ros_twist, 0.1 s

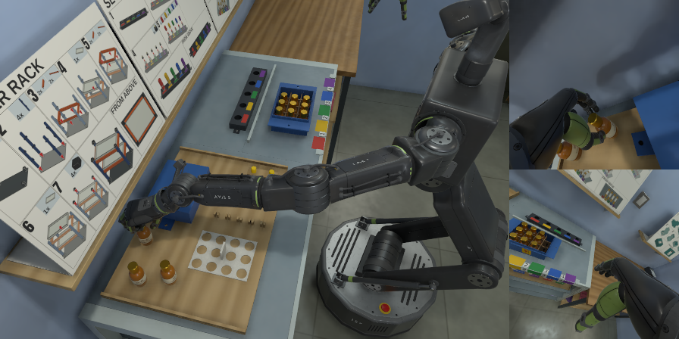R 315 -372 1167, 0 0 -100, 100 0 0, 96, tips 15 -12 123, 21 106 124, 4 106 125, -13 107 122, -28 104 102. L 652 610 910, 17 8 -98, -85 -49 -19, 37, tips 15 -20 125, 24 -73 125, 7 -73 125, -10 -41 66, -21 -39 59. Base. Camera 112 956 1778, 32 -58 -75, -88 -48 0

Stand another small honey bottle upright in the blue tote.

right_twist: {linear: {x: 0.000, y: 0.000, z: 0.000}, angular: {x: 0.00, y: 0.00, z: 0.00}}
right_gripper: {position: 0.096}
right_thumb: {thumb_x: 0.000, thumb_y: 0.000, thumb_z: 0.000}
right_index: {index_x: 0.000, index_y: 0.000, index_z: 0.000}
right_middle: {middle_x: 0.000, middle_y: 0.000, middle_z: 0.000}
right_ring: {ring_x: 0.000, ring_y: 0.000, ring_z: 0.000}
right_little: {little_x: 0.000, little_y: 0.000, little_z: 0.000}
left_twist: {linear: {x: -0.003, y: 0.000, z: 0.003}, angular: {x: 0.00, y: 0.00, z: 0.00}}
left_gripper: {position: 0.036}
left_thumb: {thumb_x: 0.000, thumb_y: -0.030, thumb_z: 0.000}
left_index: {index_x: 0.000, index_y: 0.034, index_z: 0.000}
left_middle: {middle_x: 0.007, middle_y: 0.033, middle_z: 0.000}
left_ring: {ring_x: 0.000, ring_y: 0.000, ring_z: 0.000}
left_little: {little_x: 0.000, little_y: 0.000, little_z: 0.000}
cmd_vel: {linear: {x: 0.000, y: 0.000}, angular: {z: 0.00}}
